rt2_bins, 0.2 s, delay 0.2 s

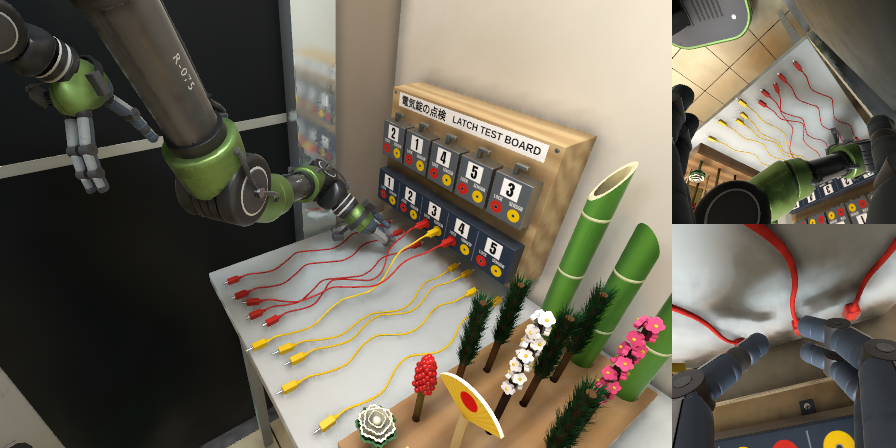R 494 -574 811, 34 -67 -66, 93 32 16, 22, tips 0 -20 145, 12 19 146, -12 19 146. L 309 -91 1113, 8 -21 -97, 96 -26 14, 126, tips 0 75 145, 12 -74 147, -12 -74 147. Base. Camera -282 -404 1370, 83 -4 -56, -5 -100 0

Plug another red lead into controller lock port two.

0 124 134 127 128 128 127 209 128 128 128 128 128 128 128 128 128 128 128 128 128 128 128 0 128 128 128 128 128 128 128 128 128 128 128 128
